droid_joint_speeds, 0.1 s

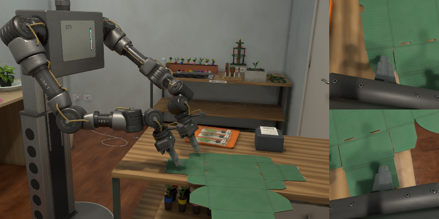R joints 28 -3 -26 71 -14 -68 22, 643 -49 796, 46 15 -87, 32 -95 1, 0. L joints 51 13 -61 64 -50 -54 103, 659 119 797, 45 1 -89, 2 -100 0, 0. Torso joints 803. Base. Camera 1111 -1116 1350, -43 86 -28, 89 45 2

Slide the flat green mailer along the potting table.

[0.48, -0.15, -0.14, -0.92, 0.20, 0.59, -0.06, 1.00, 0.36, -0.14, -0.41, -0.84, 0.52, 0.66, -0.41, 1.00, -0.002, 0.000, 0.000, 0.00]
